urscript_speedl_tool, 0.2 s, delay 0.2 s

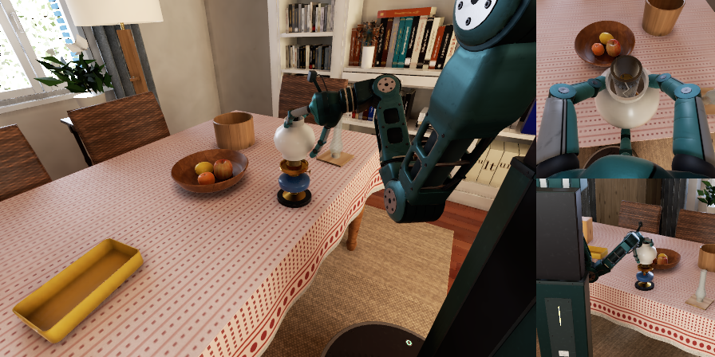R 73 267 725, -59 59 55, 81 40 43, 97, tips 0 -37 152, 36 21 153, -80 46 150. Base. Camera 1296, -3 52 85, 100 6 0

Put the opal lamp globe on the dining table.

speedl(in_tool([0.135, -0.078, -0.115, 0.00, 0.00, 0.00]), a=5)
rq_move(113)
set_thumb([0.000, 0.000, 0.000])
set_index([0.000, 0.000, 0.000])
set_middle([0.000, 0.000, 0.000])
set_base([0.000, 0.000, 0.00])
